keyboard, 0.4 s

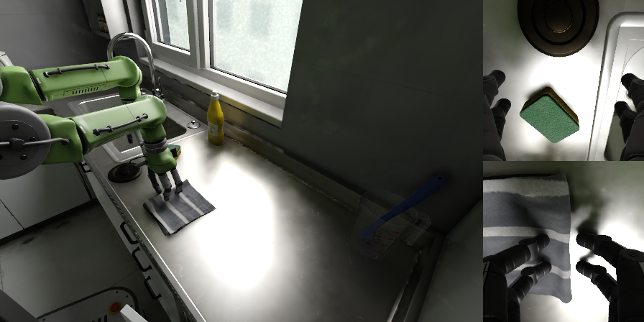R -207 497 514, 8 99 -7, -71 10 70, 28, tips 18 -22 146, 18 22 146, -18 22 146, -18 -23 147. L -326 442 673, 0 100 0, -68 0 74, 126, tips 18 72 147, 18 -72 146, -18 -72 146, -18 72 146. Camera 513, 3 59 81, 100 -5 0

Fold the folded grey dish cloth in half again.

R> x12 thumb 0 6 0 index 0 -5 0 middle 0 -6 1 ring 0 7 0
